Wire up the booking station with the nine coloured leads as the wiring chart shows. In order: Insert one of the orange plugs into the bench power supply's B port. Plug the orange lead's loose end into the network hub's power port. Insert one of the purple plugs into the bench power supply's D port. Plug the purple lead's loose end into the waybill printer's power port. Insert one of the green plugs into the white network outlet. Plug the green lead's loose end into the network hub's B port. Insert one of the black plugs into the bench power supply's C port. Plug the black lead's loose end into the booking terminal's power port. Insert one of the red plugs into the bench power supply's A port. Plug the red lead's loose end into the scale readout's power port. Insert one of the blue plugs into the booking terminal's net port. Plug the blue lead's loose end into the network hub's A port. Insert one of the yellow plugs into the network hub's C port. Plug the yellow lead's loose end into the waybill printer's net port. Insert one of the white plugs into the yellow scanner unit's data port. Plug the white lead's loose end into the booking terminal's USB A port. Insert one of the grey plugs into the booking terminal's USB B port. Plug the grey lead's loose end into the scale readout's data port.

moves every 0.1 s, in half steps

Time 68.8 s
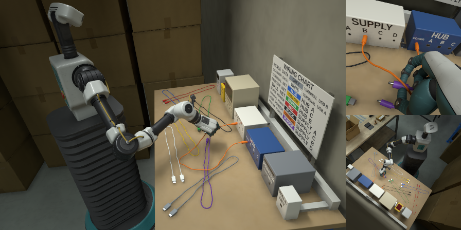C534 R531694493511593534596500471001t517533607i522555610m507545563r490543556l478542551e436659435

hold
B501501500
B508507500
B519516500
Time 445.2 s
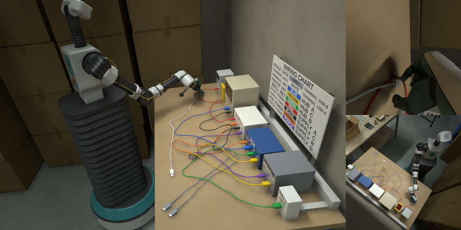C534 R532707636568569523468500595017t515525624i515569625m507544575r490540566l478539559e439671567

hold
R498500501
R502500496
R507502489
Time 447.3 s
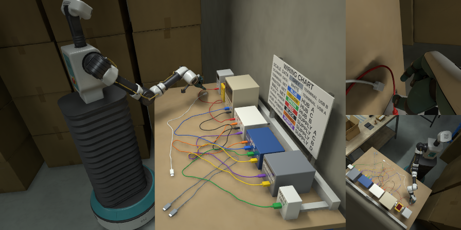C534 R536698632568569523468500595016t515525624i515569625m507544575r490540566l478539559e442670564

R499494493500478500500t501510498i502490498m500500498r500500498l501500499
R504492489500466500500t501504499i501495499m500500499r500500499l501500500
R503494488500460500500t500498500i500503500m499500500l500500501
R504490489500464500500t499495501m500500501r500500501l500500501
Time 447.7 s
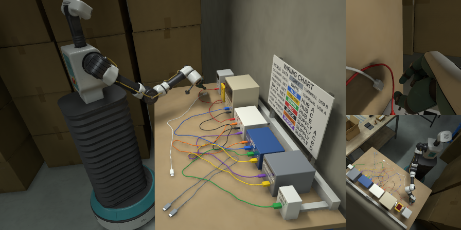C534 R536698630562569536449500586009t516529623i516563624m506544573r490540565l479539559e449666561

R501492492500472500500m500500501
R499494496500484500500t500499501
R497496500
hold
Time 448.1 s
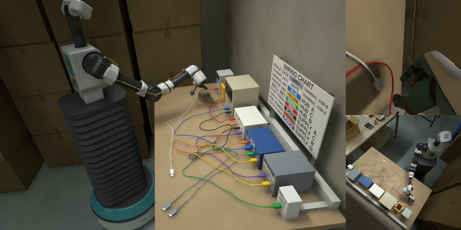C534 R537697630557569544438500579015t515526624i516568625m506544574r490540566l479539560e453663559

hold
hold
R498524501
R500550503500502500500
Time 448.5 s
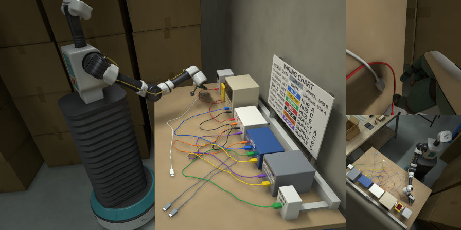C534 R537701630557570544439500579015t515526625i516568625m506544574r490540566l479539560e453662560

R500558503
R500544503
R497530502
R496516501
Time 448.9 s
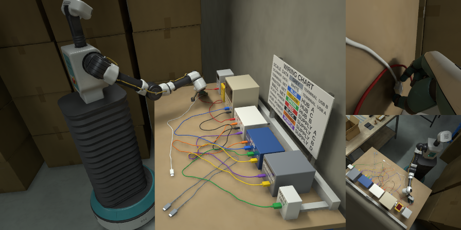C534 R537710630557570544439500579015t515526625i516568625m506544574r490540566l479539560e454661561

R497504500
R497500500
hold
hold
Rt501506500i500497500
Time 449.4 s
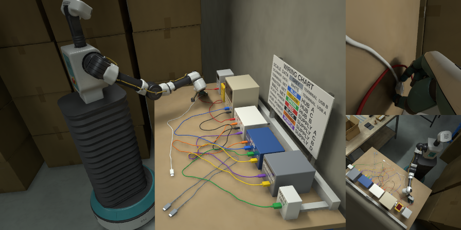C534 R537710630557569544439500579015t515526624i515568625m506544574r490540566l479539560e454661561

hold
Ri500496500
Rt501506500i500496500
Ri500496500
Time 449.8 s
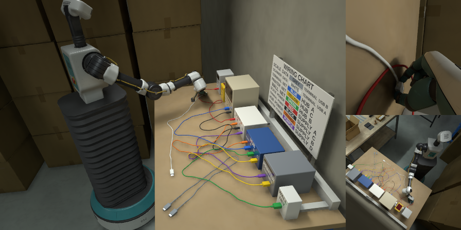C534 R537710630557569544439500579007t514532625i515565625m506544574r490540566l479539560e454660561

Rt501505500i501495500
Rt501506500i501495500
Rt501502500
Rt502511496i502489496m500500499r500500499l500500499
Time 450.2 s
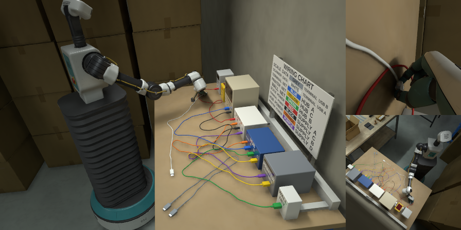C534 R537710630557569544439500579004t514535625i515564626m506544574r490540566l479539560e454660561

Rt503522491i504478492m500500497r500500497l500500497
Rt504530486i505471487l501500497
Ri505471487m500500497r500500497
Rm500500497r500500497l501501497
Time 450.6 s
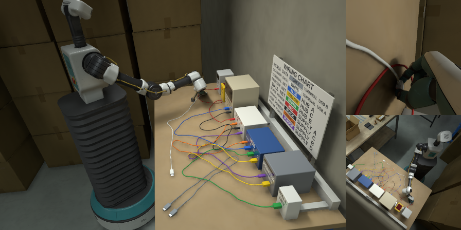C534 R537710630557569544439500579001t515537624i516563625m507544571r491540563l479539557e454660561

Rm500500497
Rm500500497r500500497
Rm500500497r499500497l500500498
hold
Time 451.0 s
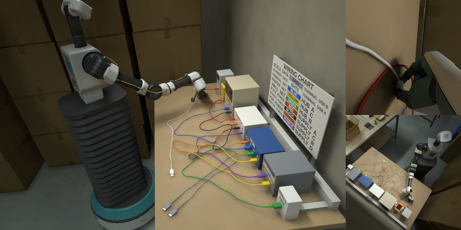C534 R537710630557569544439500579001t515537624i515563625m507544567r490540559l479540553e454660561

R496498498m500500497r500501497l500500498
R493492488
R490484475m500500497l500501499
R493468459t503524490i505473489r499501499l500501499
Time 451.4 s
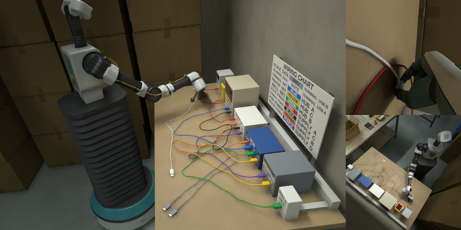C534 R536708627557570544439500579001t515537624i515563625m507544564r491541557l479541552e453663559

R499454447500504500500t502516494i503481493m500501498
R511444440500518500500t502513496i503484495r499501499l500501499
R522442441500536500500t502516494i503481493r500502499
R531446452500546500500t503520492i504478492
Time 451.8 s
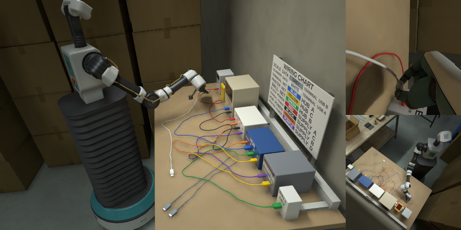C534 R540698615563570534453500588002t514536624i515562625m507545563r490543556l478542551e450669550

R535450460502552499500t503523490i504476490
R534458468502550499500t504526489i505474489
R530462474499546498500t504528487i506471487
R524470479499536498500
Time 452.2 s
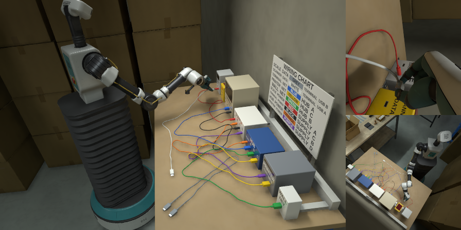C534 R547690607571570511484500599002t515537624i515562625m507545563r490543556l478542551e447671549

R516476485499526498500
R507486492500514500500t503525490i505474489
R500492497t502517494i503482493
Rt501512496i502486495
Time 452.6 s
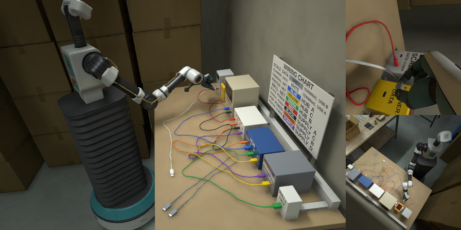C534 R549689605571570505493500600002t514536624i515562625m507545563r490543556l478542551e447671551

R497496500499500498500t502513496
Ri502486496
hold
R501508502
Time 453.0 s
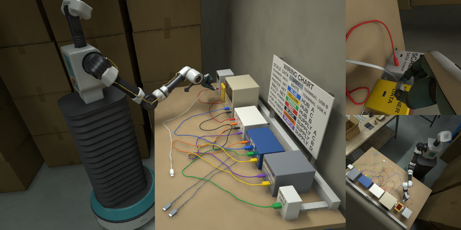C534 R549689605572569505493500600003t515536625i515562625m507545563r490543556l478542551e447671551

R508526501503502500500
R516544500503504500500
R520554499503504500500
R521546501503504500500
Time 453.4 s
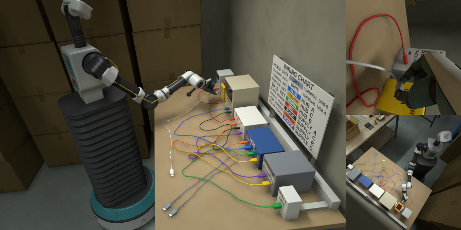C534 R553698606571570505495498600003t515536625i515562625m507545563r490543556l478542551e448671551

R521530501503502500500t502517494i503483494
R514512502t502520493i503480493
R506502501t501514495i502486495
hold
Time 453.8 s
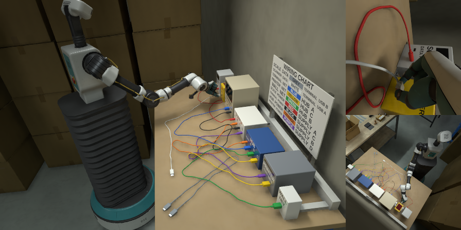C534 R556702606571570505496497600003t514536625i515562625m507545563r490543556l478542551e450669552

Rt502514495
hold
hold
R498496501
R501494502
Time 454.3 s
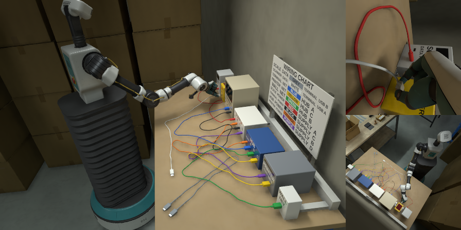C534 R556702606571570505496497600003t514535624i515562625m507545563r490543556l478542551e450668552

R504494502
R506494501
R504496499
R504496499
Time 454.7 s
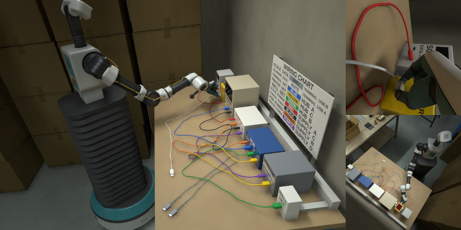C534 R557701606571570505496497600003t515535624i515562625m507545563r490543556l478542551e451667553

R506496501
R508494501500498500500t502517494i503484494
R507496499t501520492i503481493
Rt501523491i504479492
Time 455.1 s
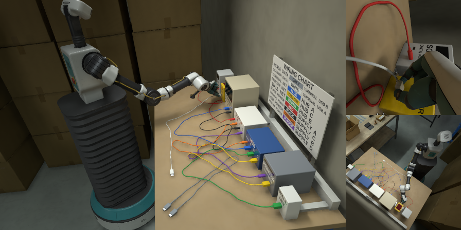C534 R558701606571570506495497600003t516535624i516562625m507545563r490543556l478542551e452666553

Rt501525489i504476490
Rt502528488i505473489
Rt502529487i503472487
R502496503500502497500t503533484i503467484
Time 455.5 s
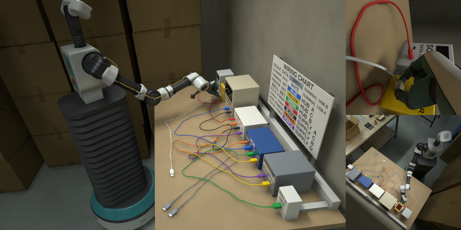C534 R558702606571570506495497600002t516536624i516562625m507545563r490543556l478542551e453666553

R505496503500508497500t503534483i506466483
R507496502499510498500
R511494501
R513494500
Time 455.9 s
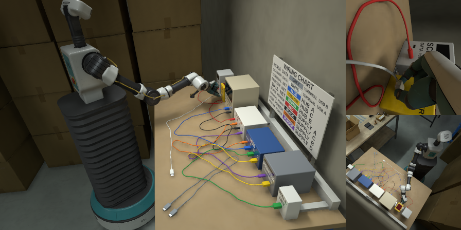C534 R558702606571570502499497600002t516537624i516562625m507545563r490543556l478542551e452666555

R514494499
R516496498
R519496498
R519496498
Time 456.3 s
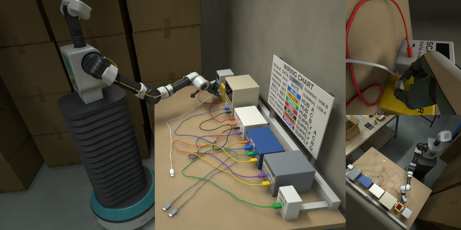C534 R560701606571570503499497600002t517537624i516562625m507545563r490543556l478542551e453664555

R514496499
R516496500t503535482
hold
R510496500
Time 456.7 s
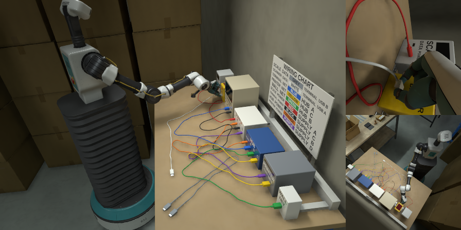C534 R560701606571570503499497600002t517537624i516562625m507545563r490543556l478542551e454664555

R500498500
R494498499
R494498499
R496496498500502500500
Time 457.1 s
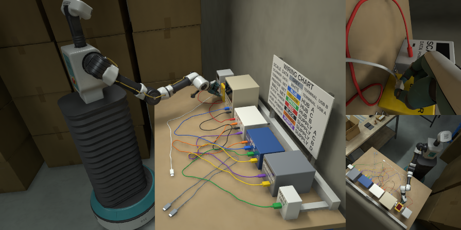C534 R560701606572570502499497600002t516537624i516562625m507545563r490543556l478542551e452666555

R497496500
Rt504533484i506467484
Rt503524490i504476490
R497496500t501510497i501489497
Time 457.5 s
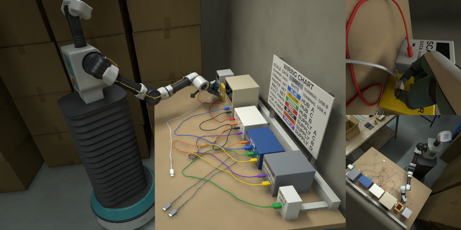C534 R560701606571570502500497600002t516537624i517562625m507545563r490543556l478542551e452666555

Rt500499500i499501500
Rt499498500i497502500
Rt500496500i499504500
Rt500492500i499506500m500499504r500498504l500499503
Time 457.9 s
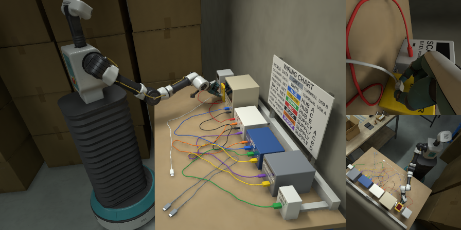C534 R559701606571570502500497600006t515533624i517565626m507545563r490543556l478542551e452666555

Rt500492500m500499506
Rt500495500i499500500m500500506r500498507l501498506
Rm499500506r500500504l500499503
Rm499500505r500500504
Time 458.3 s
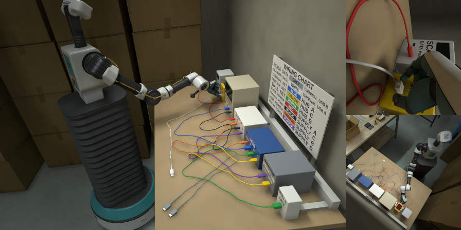C534 R559701606571570502500497600014t515526624i515568626m507544569r490541562l478540556e452666555

Rm500499504r500500502l500500502
Rm500500502r500500502
Rm500500502r500500502
Rl501500502
R494488499i500501500r500499501
